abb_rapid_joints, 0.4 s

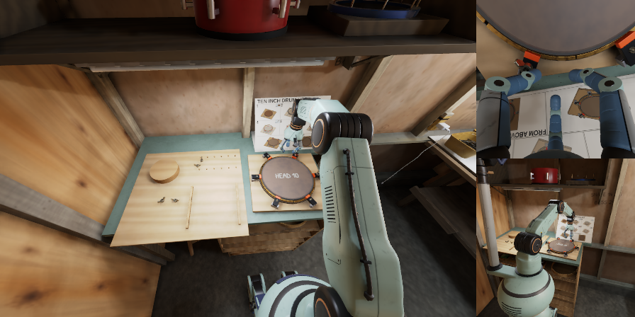R joints 11 54 57 1 62 -59, 629 -126 70, -1 0 -100, 68 73 -1, 46, tips 0 -32 147, 26 15 146, -26 15 147. Torso joints 281. Base. Head -5 50. Camera 48 205 707, 64 -6 -77, -9 -100 0
MoveAbsJ [11.1,54.0,57.1,1.5,62.2,-58.9], vmax, fine, tool0;
g_MoveTo 45.8;
Set_thumb [0.0,-31.9,146.8];
Set_index [26.3,15.1,146.2];
Set_middle [-26.5,15.1,146.8];
Set_torso [281.2];
Set_base [0.0,0.0,0.0];
Set_head [-5.0,49.9];

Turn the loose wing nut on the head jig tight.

MoveAbsJ [12.9,51.1,63.3,1.8,58.6,-101.4], vmax, fine, tool0;
g_MoveTo 45.1;
Set_thumb [0.0,-30.1,146.4];
Set_index [26.5,15.1,146.1];
Set_middle [-26.5,14.8,146.6];
Set_base [0.1,-0.2,0.0];
Set_head [-4.9,50.0];
